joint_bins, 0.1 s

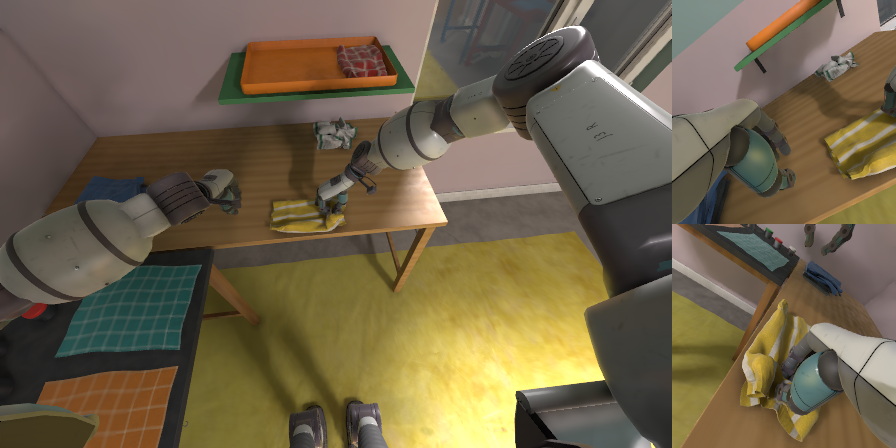R joints 99 21 -139 74 -10 27 85, 693 -51 21, 0 0 -100, 5 100 0, 1, tips 23 52 150, 29 72 153, 6 74 153. L joints 44 59 -54 123 20 -66 64, 622 245 179, 18 0 -98, -98 -1 -18, 24, tips 21 -36 153, 30 -80 155, 5 -80 155. Torso joints 558. Base. Head -6 54. Camera 114 -7 748, 58 -6 -81, -10 -100 0

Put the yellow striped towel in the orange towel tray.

128 128 128 128 128 128 128 0 128 128 128 128 128 128 128 128 128 128 128 128 128 128 128 128 51 128 128 128 128 128 128 128 128 128 128 128 128 128 128 128
